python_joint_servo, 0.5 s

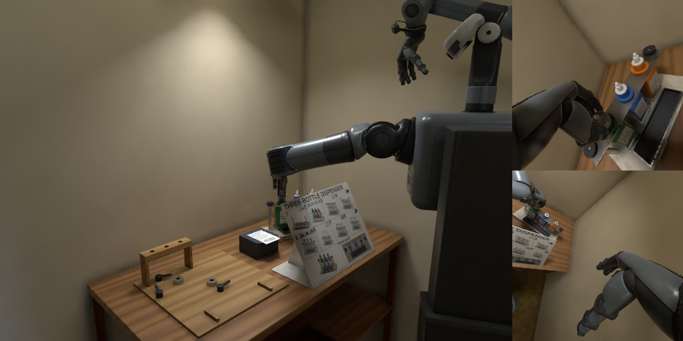R joints 143 30 -81 62 -69 104 -149, 386 117 691, -7 -39 -92, 89 39 -23, 96, tips 17 -13 122, 29 106 123, 6 107 125, -18 107 121. L joints -5 75 -5 89 65 -44 16, 522 606 184, -1 2 -100, -98 -21 1, 27, tips 17 -24 123, 26 -69 124, 6 -67 124, -13 -42 57. Torso joints 791. Base. Camera -967 268 653, 93 29 -23, 29 -96 -1
right.servo_j([2.496, 0.530, -1.408, 1.089, -1.202, 1.822, -2.597])
right.gripper.move(0.096)
right.move_thumb(0.017, -0.013, 0.122)
right.move_index(0.029, 0.106, 0.123)
right.move_middle(0.006, 0.107, 0.125)
right.move_ring(-0.018, 0.107, 0.121)
left.servo_j([-0.087, 1.310, -0.092, 1.554, 1.127, -0.775, 0.278])
left.gripper.move(0.027)
left.move_thumb(0.017, -0.024, 0.123)
left.move_index(0.026, -0.069, 0.124)
left.move_middle(0.006, -0.067, 0.124)
left.move_ring(-0.013, -0.042, 0.057)
torso.move(0.791)
base.move(0.000, 0.000, 0.000)

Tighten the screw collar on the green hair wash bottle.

right.servo_j([2.496, 0.528, -1.410, 1.085, -1.203, 1.822, -2.599])
right.move_index(0.029, 0.106, 0.124)
left.servo_j([-0.072, 1.310, -0.096, 1.531, 1.189, -0.772, 0.193])
left.gripper.move(0.013)
left.move_thumb(0.018, -0.031, 0.121)
left.move_index(0.026, -0.065, 0.123)
left.move_middle(0.006, -0.064, 0.123)
left.move_ring(-0.013, -0.043, 0.057)
